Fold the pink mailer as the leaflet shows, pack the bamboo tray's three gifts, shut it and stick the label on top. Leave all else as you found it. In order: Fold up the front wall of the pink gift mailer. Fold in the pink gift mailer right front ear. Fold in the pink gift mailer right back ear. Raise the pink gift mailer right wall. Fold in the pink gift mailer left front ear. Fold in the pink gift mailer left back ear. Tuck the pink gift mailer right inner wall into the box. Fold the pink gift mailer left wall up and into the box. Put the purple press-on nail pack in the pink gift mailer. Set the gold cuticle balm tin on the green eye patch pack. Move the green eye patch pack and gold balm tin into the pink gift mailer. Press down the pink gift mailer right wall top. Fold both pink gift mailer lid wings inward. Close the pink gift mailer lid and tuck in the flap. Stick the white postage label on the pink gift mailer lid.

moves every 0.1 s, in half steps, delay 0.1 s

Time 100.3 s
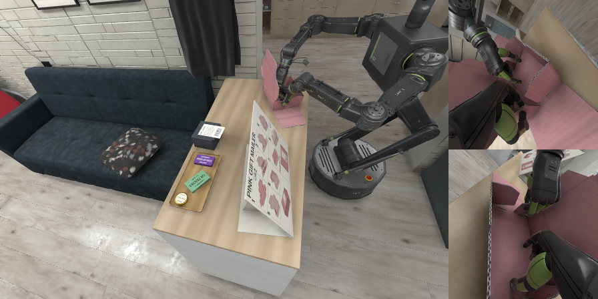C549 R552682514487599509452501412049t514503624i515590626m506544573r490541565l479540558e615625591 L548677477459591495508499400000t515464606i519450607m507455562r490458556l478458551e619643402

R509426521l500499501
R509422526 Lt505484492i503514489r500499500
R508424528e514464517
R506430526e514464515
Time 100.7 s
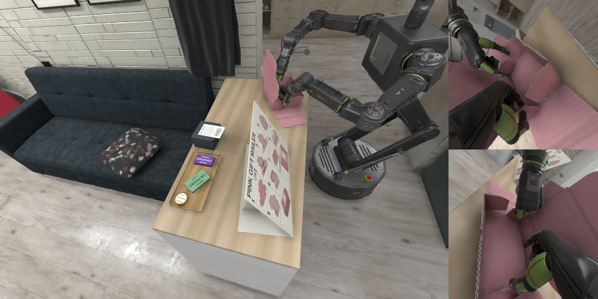C549 R553666519487599509452501412049t515503624i515590626m506544574r490540566l478539560e618618596 L549677477459591495508499400000t515464606i520450607m507455562r490458556l478458551e619643402

R505456515
hold
hold
R500500500
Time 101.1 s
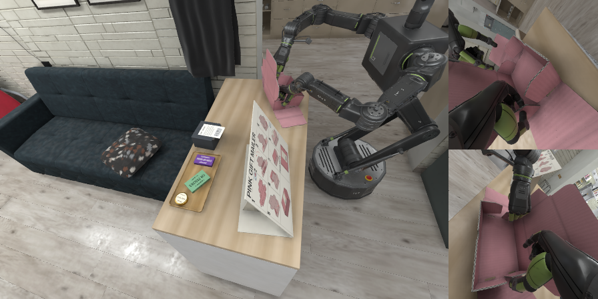C549 R554659521487599509452501412049t515503624i515590626m506544574r490540566l478539560e619615597 L549677477459591495508499400000t516464606i520450607m507455562r490457556l478458551e619643402

R501496508497498500500t500507500i500496499
R502482549490494505500t500513500i500490499
R504468593481488510500t500513500i500489500
R506460616477486512500t500503500i500496500
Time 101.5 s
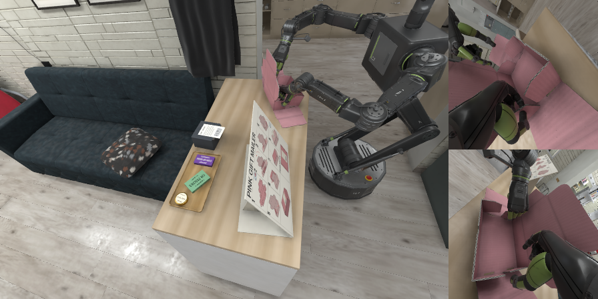C549 R554656528484599504455496411037t515511624i515583625m506544574r490540566l478539560e621616600 L549677477459591496508499400000t516464606i520450607m507455562r490457556l478458551e619643402

R505464613475484513500t501511499i501488499m500500498r500500499l500501498
R500476598475484513500t500502500i500496500m500499500r500500501l501500500e550534549
R497492582474482515500t500502500m500500501r500500501e541536535
R493506566473482516500m500500501e529540522
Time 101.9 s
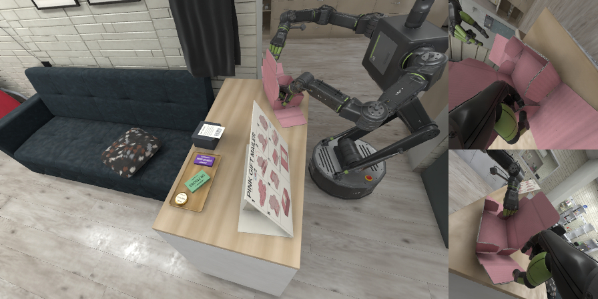C549 R554650550475595482467474409025t515519624i516574625m506543574r490540566l479539559e634624615 L549677477459591495508498400000t516464606i520450607m507455562r490457556l478458551e619642402

R491518553473482513500e518544510 L506514500
R490522545473480513500 L503510500t506484491i503513490
R492530540474480515500 L500506497
R491540535475484513500 L497502497
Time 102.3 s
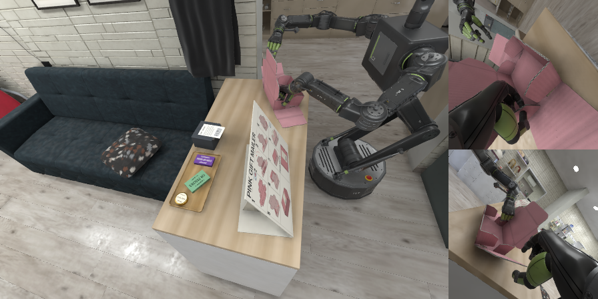C549 R551654561470586458484452414027t515518624i516576625m506544574r490540566l479539560e639633618 L549677477460591495508498400000t516465606i520450607m507455562r490457556l478458551e619643402

R492550528478486513500 L495498496
R493560508485488508500e480554472 L498498496
R492562485490488502500e472554460
R490546462491484498500e459538449
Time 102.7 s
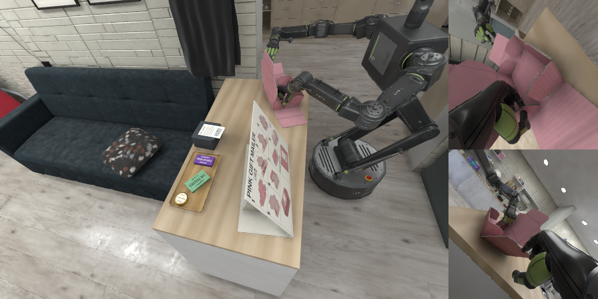C549 R549665565469576443496439421027t515518624i516576625m506544574r490540566l479539560e636644614 L548676477460592495508498400000t517465606i520450607m507455562r490457556l478458551e618642403

R490524447490482496500
R497496439491482495500
R503476439493484496500e470506461
R508474436489486498500
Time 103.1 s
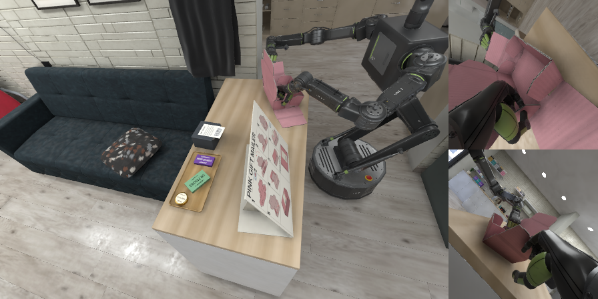C549 R548668552481571433506432427027t515518624i515576625m506544574r490540566l479539560e627650602 L548676477460592495508498400000t517465606i520450607m507455562r490457556l478458551e618642403

R511482433486484498500i499501500
R514492432484484500500
R514500432486486501500
R512506437497492500500e491524471
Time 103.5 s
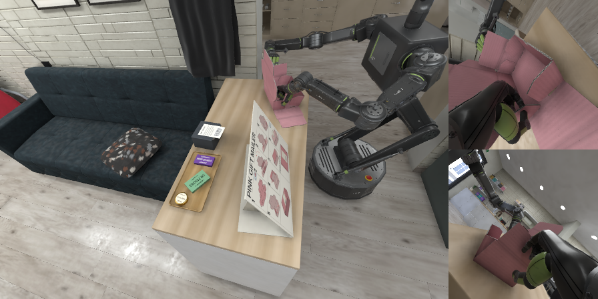C549 R550666539488564424512425435027t515518624i515576625m506544574r490540566l479539560e624653596 L548676477460592495508498400000t517465606i520450607m507455562r490457556l478458551e618642403

R509506444513498500500e499512486
R507506456526502501500e496490502 L504506501
R502502467533502502500 L507512504
R498504477538500501500i500504501 L510516504
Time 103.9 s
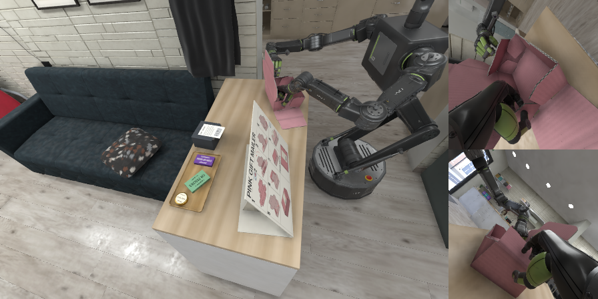C549 R552667529489574434514435425026t515518624i515574625m506543574r490540566l479539560e622653594 L548677477459591495508498400000t518465606i519450607m507455562r490457556l478458551e618642402

R496506483538498501500i500504501 L512518505498502499500
R498506490526500501500i501503501
R500506497510500501500
hold
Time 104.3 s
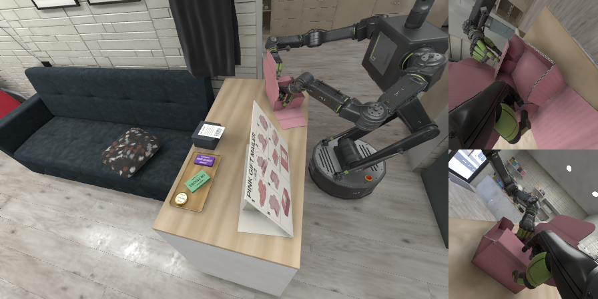C549 R551667527489584447515449415028t515518624i515578626m506543574r490540566l479539560e620648593 L548677477459591495508498400000t519465606i520450607m507455562r490457556l478458551e619643402

hold
Ri500499500
Lt502487494i502510494
Ri501498499 Lt501496498i501504498
L509512505t500501500i500499500
L507510504t500504501i499497500
